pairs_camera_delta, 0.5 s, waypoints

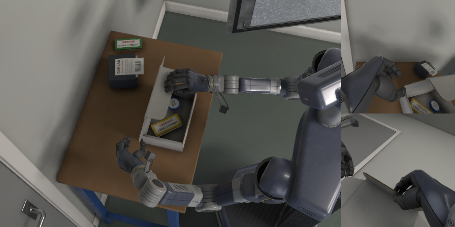R -5 -83 1583, -96 22 18, -24 -30 -92, 0, tips 17 43 122, 21 58 125, 4 58 125, -13 56 123, -28 65 109. L -120 98 1511, 21 -48 85, 97 22 -11, 32, tips 15 -23 124, 21 -71 126, 4 -71 125, -13 -72 122, -28 -74 110. Base. Camera 2525, -3 -41 -91

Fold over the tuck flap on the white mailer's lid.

R: position x=-4 y=+3 z=+18 rotation rx=+5.1 ry=+2.0 rz=+2.3 grip=+5 thumb thumb_x=+0 thumb_y=-3 thumb_z=+0 index index_x=+0 index_y=+4 index_z=-1 middle middle_x=+0 middle_y=+4 middle_z=-1 ring ring_x=+0 ring_y=+4 ring_z=-1 little little_x=+0 little_y=+5 little_z=+0 | L: position x=-1 y=+0 z=+0 grip=+1 thumb thumb_x=+0 thumb_y=-1 thumb_z=+0 index index_x=+0 index_y=+0 index_z=+0 middle middle_x=+0 middle_y=+0 middle_z=+0 ring ring_x=+0 ring_y=+0 ring_z=+0 little little_x=+0 little_y=+0 little_z=+0 | base forward=+0 left=+0 turn_left=+0.0
